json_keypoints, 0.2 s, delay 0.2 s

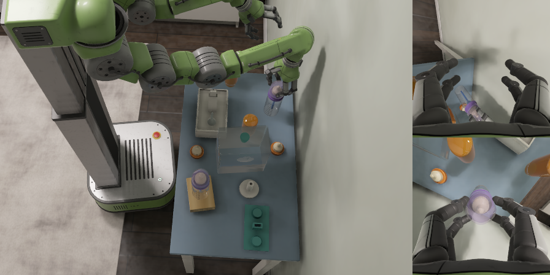R 655 -75 177, -10 -4 -99, -34 94 0, 39, tips 20 -28 145, 18 27 146, -18 26 144, -18 -27 145. L 651 167 215, 63 -9 -77, 77 -4 63, 85, tips 19 51 146, 18 -50 147, -18 -50 147, -18 50 147. Base. Camera 286 -808 1407, 6 41 -91, 99 -12 1
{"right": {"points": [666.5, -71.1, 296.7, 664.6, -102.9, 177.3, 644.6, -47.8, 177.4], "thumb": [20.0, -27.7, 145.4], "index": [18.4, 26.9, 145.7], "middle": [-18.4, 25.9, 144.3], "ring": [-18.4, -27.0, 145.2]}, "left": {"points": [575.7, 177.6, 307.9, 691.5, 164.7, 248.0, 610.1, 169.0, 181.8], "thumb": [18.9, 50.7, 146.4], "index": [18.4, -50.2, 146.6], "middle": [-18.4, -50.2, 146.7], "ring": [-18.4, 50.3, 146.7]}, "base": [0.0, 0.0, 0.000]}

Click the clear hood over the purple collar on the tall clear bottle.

{"right": {"points": [660.7, -71.8, 291.2, 660.4, -95.5, 171.5, 645.7, -54.7, 171.4], "thumb": [18.0, 0.4, 134.3], "index": [17.4, -12.3, 128.4], "middle": [-18.4, -14.0, 124.4], "ring": [-18.4, 13.5, 124.8]}, "left": {"points": [575.4, 177.7, 307.9, 691.3, 164.8, 248.2, 609.8, 169.1, 181.8], "thumb": [18.9, 50.4, 146.3], "index": [18.4, -50.9, 146.5], "middle": [-18.4, -50.3, 146.5], "ring": [-18.4, 50.3, 146.6]}}
